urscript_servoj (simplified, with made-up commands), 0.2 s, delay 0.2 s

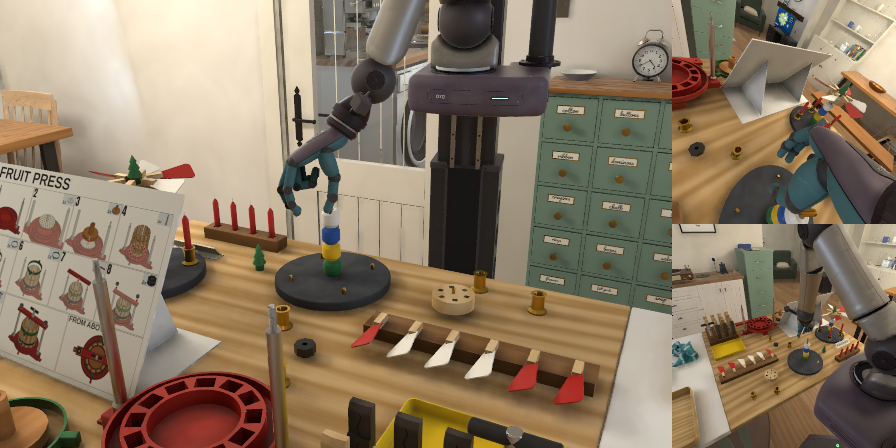R joints -2 47 -21 115 61 -13 2, 506 -187 178, 17 8 -98, 34 -94 -1, 37, tips 15 21 124, 24 73 125, 6 73 125, -10 40 66, -21 39 60. Torso joints 841. Base. Camera 1442 183 537, -88 -31 -36, -32 95 -3
servoj([-0.0365, 0.8132, -0.3694, 2.0012, 1.0560, -0.2223, 0.0371])
rq_move(156)
set_thumb([0.015, 0.021, 0.124])
set_index([0.024, 0.073, 0.125])
set_middle([0.006, 0.073, 0.125])
set_ring([-0.010, 0.040, 0.066])
set_little([-0.021, 0.039, 0.060])
set_torso([0.841])
set_base([0.000, 0.000, 0.0000])

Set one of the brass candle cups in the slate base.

servoj([0.1889, 0.8468, -0.1808, 1.8725, 0.6628, -0.2053, -0.0452])
rq_move(157)
set_middle([0.006, 0.074, 0.125])
set_little([-0.021, 0.039, 0.059])
